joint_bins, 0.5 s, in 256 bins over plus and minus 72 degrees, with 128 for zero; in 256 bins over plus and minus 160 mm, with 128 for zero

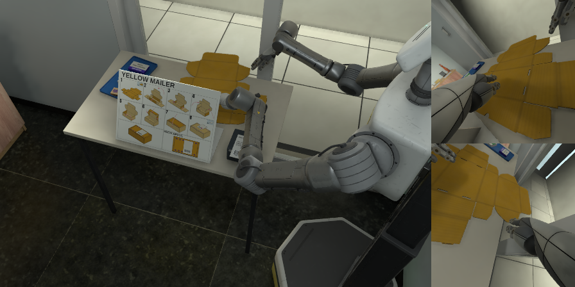R joints 33 23 -8 77 26 -89 7, 687 -351 848, -34 -3 -94, 94 9 -34, 37, tips 30 105 101, 28 151 109, 5 166 110, -19 156 105. L joints 42 12 -55 76 11 -63 52, 707 -28 826, 5 -1 -100, -97 24 -5, 38, tips 30 -105 101, 28 -151 109, 5 -165 111, -19 -157 105. Torso joints 796. Base. Camera -7 864 2090, 40 -46 -79, -76 -64 -1

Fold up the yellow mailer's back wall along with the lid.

128 127 126 116 127 139 126 93 128 128 128 128 128 128 128 128 128 128 128 128 124 124 126 116 123 139 130 92 128 128 128 128 128 128 128 128 128 128 128 128 128 128 128 128
